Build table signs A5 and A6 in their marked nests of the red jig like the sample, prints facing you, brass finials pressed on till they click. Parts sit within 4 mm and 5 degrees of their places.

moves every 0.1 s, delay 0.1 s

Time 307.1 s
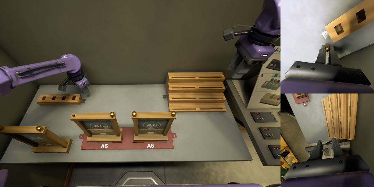C554 R587589333500600500499500600034e623537257 L427652357500600500426500567015e395564288 E499554

L519443450500520500500
L519443449499521500500
L520443448499521501500
R501500500 L520444448498521501500e481482468
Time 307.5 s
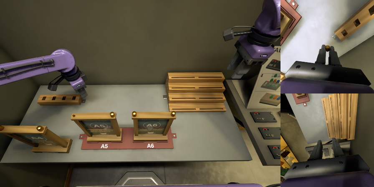C554 R587589333500600500499500600034e623537257 L432636342501600501441499581015e386556278 E499554

L520444448499521501500e483485469
L520443448499521500500e486487471
L519443448499521500500e488487472
L519443448499521500500
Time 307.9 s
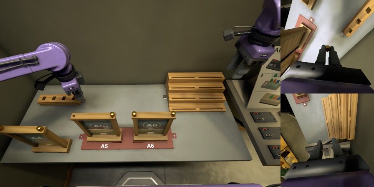C554 R587589333500600500499500600034e623537257 L438618327500600501460499592015e381550268 E499554

L519446447499521501500
L521456445498523501500
L521469444498523501500
L518487450498521500500
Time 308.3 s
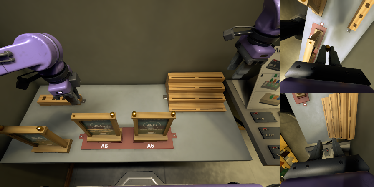C554 R587589333500600500499500600034e623537257 L444603311500600501481499598015e378546260 E499554

L514500461499516500500
L509506475499510500500
hold
hold
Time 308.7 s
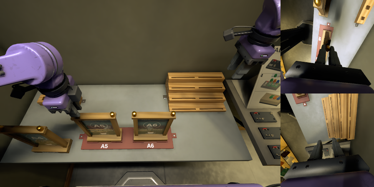C554 R587589333500600500499500600034e623537258 L449602299500600500498500600015e376546257 E499554

hold
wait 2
L495500500
L491501500
L489501500
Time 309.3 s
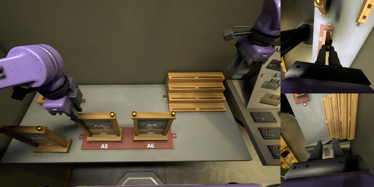C554 R587589333500600500499500600034e623537257 L449602299500600500499500600015e376546256 E499554

L490501500
L494502500
L497504500
L499507500
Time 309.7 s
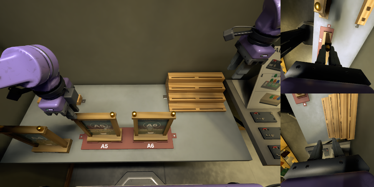C554 R587589333500600500499500600034e623537257 L446602299500600500499500600015e375548254 E499554

L500510500
hold
hold
L500502500
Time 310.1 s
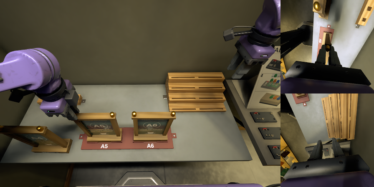C554 R587589333500600500499500600034e623537257 L445605299500600500499500600015e374549254 E499554

hold
hold
L500501500500500499511
Le499505500
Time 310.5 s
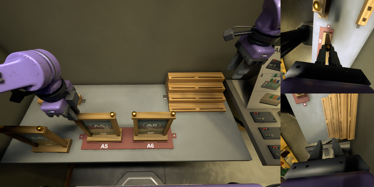C554 R587589333500600500499500600034e623537257 L445605299500600500499500600020e374549254 E499554

L500499500500500499504
L500492500500500500500
L500485500
L500483500
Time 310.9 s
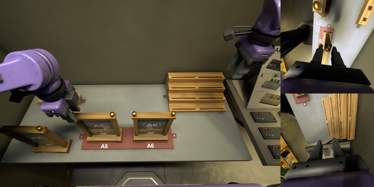C554 R587589333500600500499500600034e623537257 L446604299500600500499500600030e374550254 E499554

L500486500
hold
hold
hold
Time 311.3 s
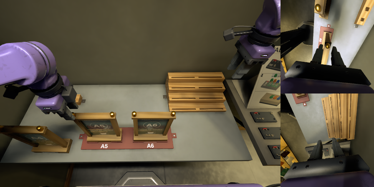C554 R587589333500600500499500600034e623537257 L445600299500600500499500600030e374548254 E499554

L500500500500500500470
hold
hold
hold
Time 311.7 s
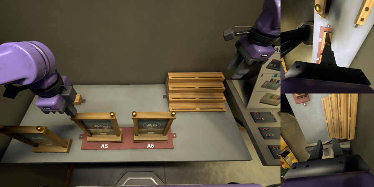C554 R587589333500600500499500600034e623537257 L445600299500600500499500600000e374548254 E499554

hold
L500503500
L500506500
hold
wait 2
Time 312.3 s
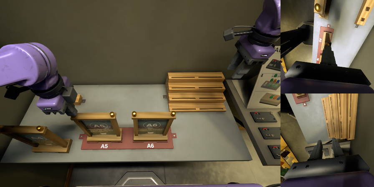C554 R587589333500600500499500600034e623537257 L445601299500600500499500600000e374548254 E499554

hold
L500505500
L500507500
L500509499
L499511499
hold
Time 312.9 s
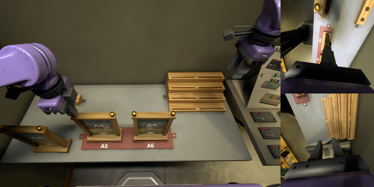C554 R587589333500600500499500600034e623537258 L445601299500600500499500600000e374549254 E499554

L499510500
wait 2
L499504500
L499500500499500500528
L499499500
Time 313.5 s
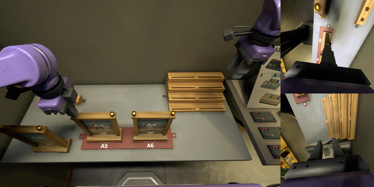C554 R587589333500600500499500600034e623537258 L445602299500600501499499600000e374549255 E499554

hold
hold
hold
L500505500
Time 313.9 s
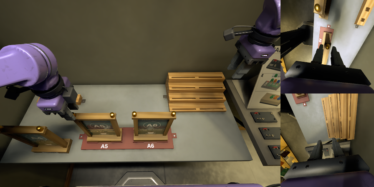C554 R587589333500600500499500600034e623537257 L445601299500600500499500600028e375548254 E499554

L500512500
L500513500
L500509500
hold
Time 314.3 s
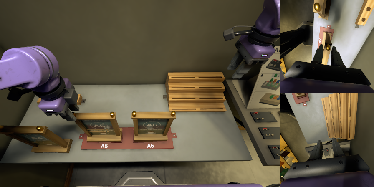C554 R587589333500600500499500600034e623537257 L445604299500600500499500600028e374549254 E499554

L500502500
L500501500
L500501500500500500472
hold
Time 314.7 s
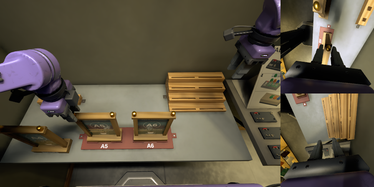C554 R587589333500600500499500600034e623537257 L445605299500600500499500600028e374549254 E499554

hold
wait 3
L500498500
L500496500
hold
